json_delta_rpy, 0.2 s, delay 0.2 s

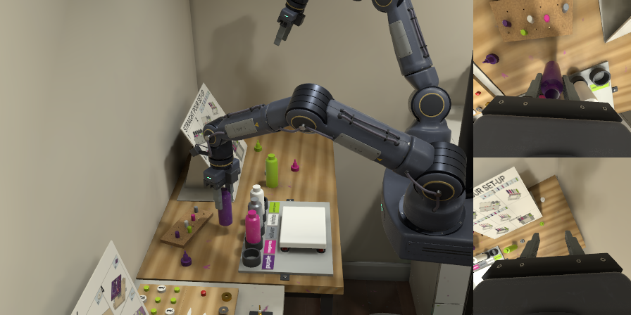R 550 -481 414, 40 -9 -91, -22 -97 0, 52. L 620 106 107, 1 0 -100, -39 -92 0, 39. Base. Camera 226 1345 951, 24 -85 -48, -97 -24 -6

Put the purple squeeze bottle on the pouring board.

{"left": {"position": {"x": -18.5, "y": 37.0, "z": 7.4}, "grip": 0.00}}
